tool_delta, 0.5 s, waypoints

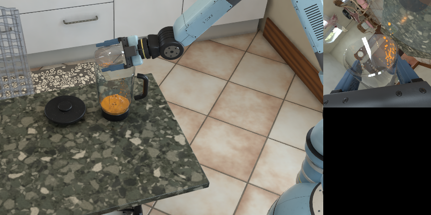R -134 951 1251, -96 25 -7, 25 78 -57, 70. Camera 1971, 4 68 73, 100 -6 0

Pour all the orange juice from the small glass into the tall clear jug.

R505488495502497526491
